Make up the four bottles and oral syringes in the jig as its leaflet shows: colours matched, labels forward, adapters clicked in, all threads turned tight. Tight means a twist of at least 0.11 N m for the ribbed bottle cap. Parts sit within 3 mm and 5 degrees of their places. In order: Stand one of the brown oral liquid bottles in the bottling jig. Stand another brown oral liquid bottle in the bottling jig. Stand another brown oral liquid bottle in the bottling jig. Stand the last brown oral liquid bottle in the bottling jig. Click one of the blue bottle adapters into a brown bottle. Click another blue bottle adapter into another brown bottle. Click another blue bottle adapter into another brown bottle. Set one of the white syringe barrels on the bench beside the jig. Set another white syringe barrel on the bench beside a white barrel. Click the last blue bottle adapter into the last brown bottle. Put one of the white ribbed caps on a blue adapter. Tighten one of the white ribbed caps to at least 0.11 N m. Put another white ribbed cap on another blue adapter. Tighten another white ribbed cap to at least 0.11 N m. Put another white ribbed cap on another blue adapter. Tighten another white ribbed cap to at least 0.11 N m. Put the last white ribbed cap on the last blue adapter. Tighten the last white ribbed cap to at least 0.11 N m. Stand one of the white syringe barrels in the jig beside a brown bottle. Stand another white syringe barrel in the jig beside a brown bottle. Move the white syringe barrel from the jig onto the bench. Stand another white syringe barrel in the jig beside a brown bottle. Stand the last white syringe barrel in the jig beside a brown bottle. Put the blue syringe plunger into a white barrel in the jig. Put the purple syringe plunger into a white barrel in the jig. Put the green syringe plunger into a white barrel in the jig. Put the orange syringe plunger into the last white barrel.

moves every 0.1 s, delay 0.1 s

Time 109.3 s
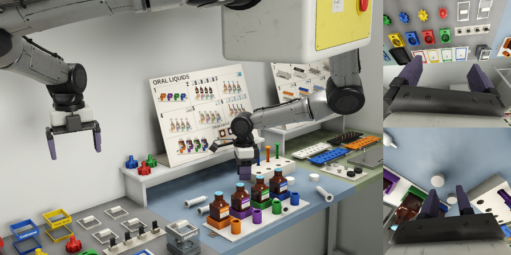C517 R536647583500600501480499598046e608571557 L425588496500600500593500537094e415506423

R498509493499485500500
hold
hold
hold
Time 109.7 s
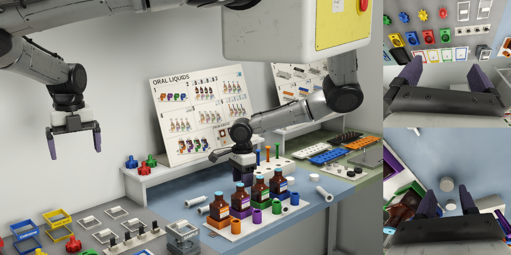C517 R535650580500600500462500592047e607571558 L425588496500600500593500537094e415506423

R500511500500500500500
R501522500
R501526499
R501523499
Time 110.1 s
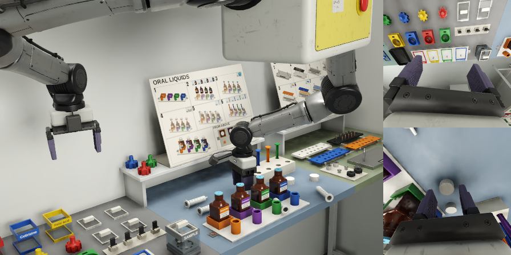C517 R536656580500600500462500592047e604573557 L425588496500600500593500537094e415506423

R500514500
hold
hold
R501499500500500500460
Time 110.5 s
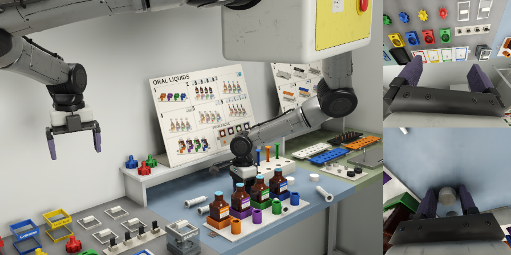C517 R536661580500600500462500592047e602574556 L425588496500600500593500537094e415506423

R501500500500500500460
R500500500500500500460
hold
R499500500500500500460
